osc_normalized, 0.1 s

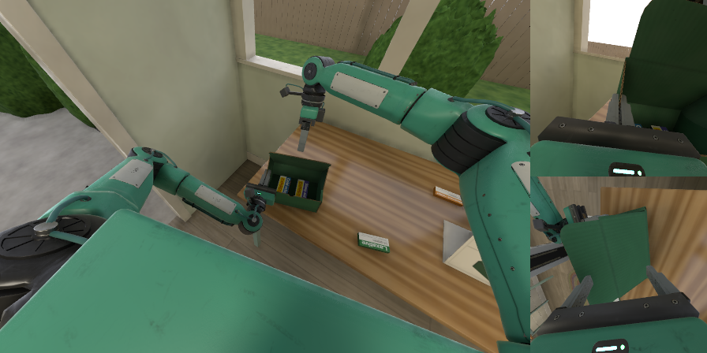R 611 67 274, -31 -2 -95, 95 5 -31, 101. L 539 170 138, 99 6 9, 6 -100 0, 2. Base. Camera 126 27 683, 57 21 -79, 35 -94 0

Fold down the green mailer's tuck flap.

[-0.049, 0.001, -0.038, -0.001, 0.001, 0.014, -0.83, 0.000, 0.000, 0.000, 0.000, 0.000, 0.000, 0.99, 0.000, 0.000, 0.000]
